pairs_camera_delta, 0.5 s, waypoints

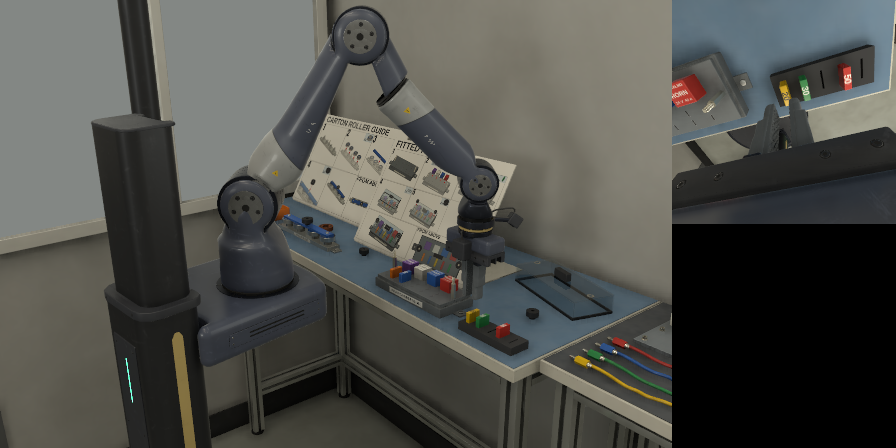R 266 130 1316, 2 95 32, 57 25 -78, 15. Base. Camera 636, -3 -95 -32

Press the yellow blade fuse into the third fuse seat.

position x=+2 y=+26 z=+7 rotation rx=-0.2 ry=+0.0 rz=+0.0 | base forward=+0 left=+0 turn_left=+0.0
